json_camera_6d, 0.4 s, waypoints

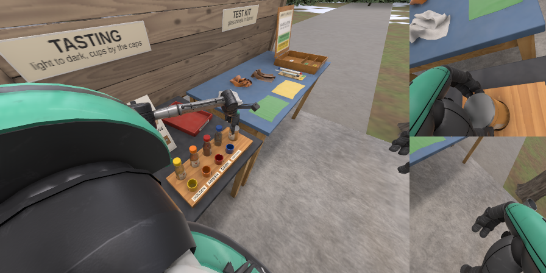R 458 49 314, 2 69 73, 60 -59 54, 50, tips 15 14 124, 24 79 125, 6 79 126, -10 40 66, -21 39 59. L 153 -40 717, 5 81 59, -34 57 -75, 42, tips 15 -17 124, 24 -75 125, 6 -74 125, -10 -43 56, -22 -42 51. Base. Head 45 45. Camera 585, -3 -69 -72
{"right": {"position": [0.458, 0.049, 0.314], "rotation": [-0.800, -0.422, 0.426, 0.599, -0.590, 0.541], "gripper": 0.050, "thumb": [0.015, 0.014, 0.124], "index": [0.024, 0.079, 0.125], "middle": [0.006, 0.079, 0.126], "ring": [-0.010, 0.040, 0.066], "little": [-0.021, 0.039, 0.059]}, "left": {"position": [0.153, -0.040, 0.717], "rotation": [0.940, 0.158, -0.301, -0.336, 0.569, -0.751], "gripper": 0.042, "thumb": [0.015, -0.017, 0.124], "index": [0.024, -0.075, 0.125], "middle": [0.006, -0.074, 0.125], "ring": [-0.010, -0.043, 0.056], "little": [-0.022, -0.042, 0.051]}, "base": [0.000, 0.000, 0.000], "head": [0.783, 0.785]}

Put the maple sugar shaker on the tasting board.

{"right": {"position": [0.457, 0.049, 0.314], "rotation": [-0.800, -0.422, 0.426, 0.599, -0.590, 0.541], "gripper": 0.050, "thumb": [0.015, 0.014, 0.124], "index": [0.024, 0.080, 0.125], "middle": [0.006, 0.079, 0.126], "ring": [-0.010, 0.040, 0.066], "little": [-0.022, 0.040, 0.058]}, "left": {"position": [0.153, -0.040, 0.716], "rotation": [0.940, 0.158, -0.301, -0.336, 0.569, -0.751], "gripper": 0.047, "thumb": [0.015, -0.014, 0.124], "index": [0.024, -0.077, 0.125], "middle": [0.006, -0.077, 0.125], "ring": [-0.010, -0.043, 0.056], "little": [-0.021, -0.042, 0.051]}, "base": [0.000, 0.000, 0.000], "head": [0.783, 0.785]}
